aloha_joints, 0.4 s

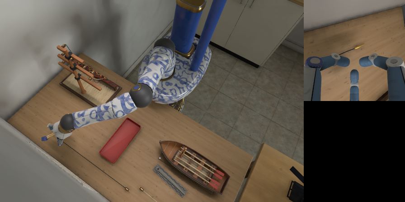R joints -19 75 -62 76 52 41 98, 653 -242 75, 18 -45 -87, -76 -63 17, 22, tips 0 -19 132, 16 10 133, -17 10 132. Torso joints 591. Base. Camera 731 310 1152, -42 -22 -88, -55 84 6
[-0.337, 1.301, -1.082, 1.334, 0.910, 0.715, 1.714, 0.16, 0.000, -0.019, 0.132, 0.016, 0.010, 0.133, -0.017, 0.010, 0.132, 0.591, 0.000, 0.000, 0.000]

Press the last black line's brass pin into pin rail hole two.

[-0.318, 1.318, -1.077, 1.301, 0.911, 0.718, 1.722, 0.16, 0.000, -0.019, 0.132, 0.017, 0.010, 0.132, -0.016, 0.009, 0.132, 0.591, 0.000, 0.000, 0.000]
